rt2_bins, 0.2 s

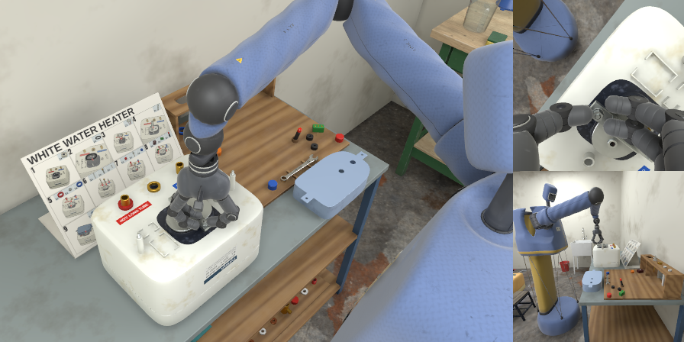R 559 92 239, 0 1 -100, 76 65 1, 13, tips 0 -18 159, 15 17 160, -15 17 160. Base. Camera -12 527 1113, 50 -52 -70, -67 -74 7

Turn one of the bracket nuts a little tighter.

0 127 126 129 127 127 199 233 128 128 128 128 128 128 128 128 128 128 128 128
